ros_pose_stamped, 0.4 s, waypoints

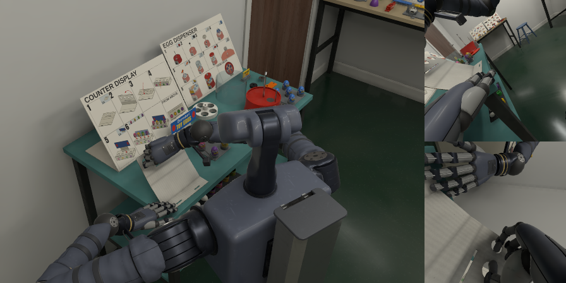R 550 66 925, 76 25 -60, -30 95 1, 7, tips 19 31 107, 20 62 109, 6 45 63, -10 43 56, -22 42 51. L 373 142 761, 0 -30 -95, -28 92 -29, 30, tips 55 -104 74, 27 -143 97, 4 -153 102, -18 -144 97, -40 -123 85. Base. Camera -496 493 1914, 65 -42 -64, -54 -84 1
right_pose: {position: {x: 0.5503, y: 0.0661, z: 0.9251}, orientation: {x: -0.135, y: 0.884, z: 0.074, w: 0.442}}
right_gripper: {position: 0.0071}
right_thumb: {thumb_x: 0.0188, thumb_y: 0.0312, thumb_z: 0.1068}
right_index: {index_x: 0.0202, index_y: 0.0618, index_z: 0.1089}
right_middle: {middle_x: 0.0062, middle_y: 0.0447, middle_z: 0.0627}
right_ring: {ring_x: -0.0104, ring_y: 0.0425, ring_z: 0.0561}
right_little: {little_x: -0.0220, little_y: 0.0419, little_z: 0.0507}
left_pose: {position: {x: 0.3725, y: 0.1419, z: 0.7607}, orientation: {x: 0.138, y: -0.979, z: 0.149, w: 0.021}}
left_gripper: {position: 0.0296}
left_thumb: {thumb_x: 0.0555, thumb_y: -0.1037, thumb_z: 0.0740}
left_index: {index_x: 0.0269, index_y: -0.1433, index_z: 0.0965}
left_middle: {middle_x: 0.0044, middle_y: -0.1534, middle_z: 0.1018}
left_ring: {ring_x: -0.0177, ring_y: -0.1443, ring_z: 0.0973}
left_little: {little_x: -0.0397, little_y: -0.1231, little_z: 0.0850}
base: {forward: 0.0000, left: 0.0000, turn_left: 0.000}

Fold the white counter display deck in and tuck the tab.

right_pose: {position: {x: 0.5399, y: 0.0636, z: 0.9330}, orientation: {x: -0.136, y: 0.864, z: 0.078, w: 0.479}}
right_gripper: {position: 0.0000}
right_thumb: {thumb_x: 0.0190, thumb_y: 0.0439, thumb_z: 0.0998}
right_index: {index_x: 0.0210, index_y: 0.0477, index_z: 0.1004}
right_middle: {middle_x: 0.0062, middle_y: 0.0447, middle_z: 0.0626}
right_ring: {ring_x: -0.0107, ring_y: 0.0428, ring_z: 0.0561}
right_little: {little_x: -0.0217, little_y: 0.0419, little_z: 0.0506}
left_pose: {position: {x: 0.3706, y: 0.1462, z: 0.7519}, orientation: {x: 0.141, y: -0.981, z: 0.127, w: 0.033}}
left_gripper: {position: 0.0149}
left_thumb: {thumb_x: 0.0555, thumb_y: -0.1037, thumb_z: 0.0739}
left_index: {index_x: 0.0270, index_y: -0.1440, index_z: 0.0961}
left_middle: {middle_x: 0.0025, middle_y: -0.1413, middle_z: 0.1136}
left_ring: {ring_x: -0.0176, ring_y: -0.1344, ring_z: 0.1072}
left_little: {little_x: -0.0401, little_y: -0.1239, little_z: 0.0843}
